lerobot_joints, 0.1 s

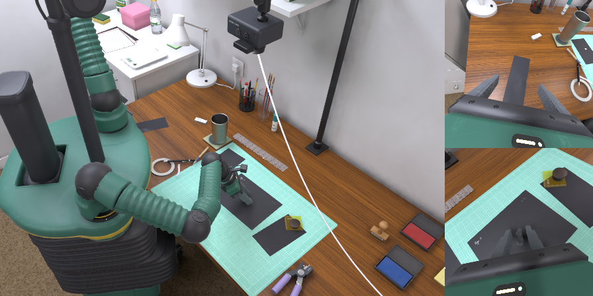R joints 32 105 77 110 39 -78 83, 559 -24 23, 54 2 -84, 4 -100 0, 36. L joints 110 26 -8 143 65 44 14, 91 464 134, 59 13 -80, 23 -97 1, 99. Torso joints 627. Base. Camera 301 -982 1223, 11 72 -69, 99 -14 2
{"right_j1.pos": 32.1, "right_j2.pos": 104.9, "right_j3.pos": 77.5, "right_j4.pos": 109.7, "right_j5.pos": 38.8, "right_j6.pos": -78.2, "right_j7.pos": 83.1, "right_grip.pos": 33, "left_j1.pos": 110.2, "left_j2.pos": 26.3, "left_j3.pos": -8.3, "left_j4.pos": 143.1, "left_j5.pos": 65.1, "left_j6.pos": 44.4, "left_j7.pos": 14.3, "left_grip.pos": 90, "t1.pos": 626.9, "forward.pos": 0.0, "left.pos": 0.0, "turn_left.pos": 0.0}

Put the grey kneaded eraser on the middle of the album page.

{"right_j1.pos": 32.4, "right_j2.pos": 103.9, "right_j3.pos": 78.5, "right_j4.pos": 110.8, "right_j5.pos": 40.1, "right_j6.pos": -79.1, "right_j7.pos": 83.0, "right_grip.pos": 33, "left_j1.pos": 110.2, "left_j2.pos": 26.3, "left_j3.pos": -8.3, "left_j4.pos": 143.1, "left_j5.pos": 65.1, "left_j6.pos": 44.4, "left_j7.pos": 14.3, "left_grip.pos": 90, "t1.pos": 627.0, "forward.pos": 0.1, "left.pos": -0.2, "turn_left.pos": 0.0}
